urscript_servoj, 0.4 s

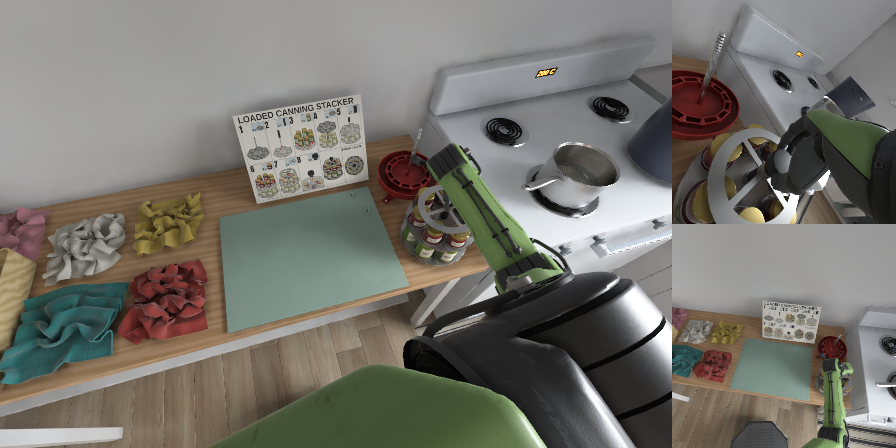R joints 10 39 80 -82 66, 448 -540 226, -11 -7 -99, 31 -95 3, 34, tips 14 23 124, 24 72 126, 7 72 125, -10 40 64. Torso joints 945. Base. Head -25 57. Camera 113 -30 886, 49 -23 -84, -42 -91 0
servoj([0.1665, 0.6779, 1.3996, -1.4313, 1.1466])
rq_move(165)
set_thumb([0.014, 0.023, 0.124])
set_index([0.024, 0.072, 0.126])
set_middle([0.007, 0.072, 0.125])
set_ring([-0.010, 0.040, 0.064])
set_torso([0.945])
set_base([0.000, 0.000, 0.0000])
set_head([-0.4366, 0.9964])

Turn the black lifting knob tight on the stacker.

servoj([0.3773, 0.6198, 1.1564, -1.7171, 1.8226])
rq_move(205)
set_thumb([0.017, 0.039, 0.120])
set_index([0.023, 0.062, 0.124])
set_middle([0.006, 0.062, 0.123])
set_ring([-0.010, 0.040, 0.059])
set_base([0.000, 0.000, 0.0001])
